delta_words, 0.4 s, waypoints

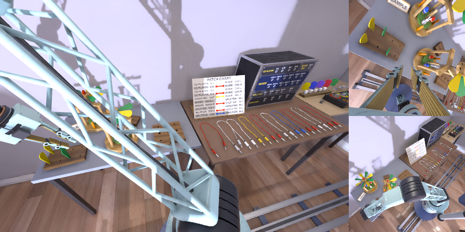R -532 529 433, 29 90 31, 72 -42 55, 30. Base. Camera 722, 0 64 77, 100 0 0

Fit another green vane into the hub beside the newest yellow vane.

R left 82 down 43 away 22 tipnear 14 cw 20 tipleft 21 B500500500
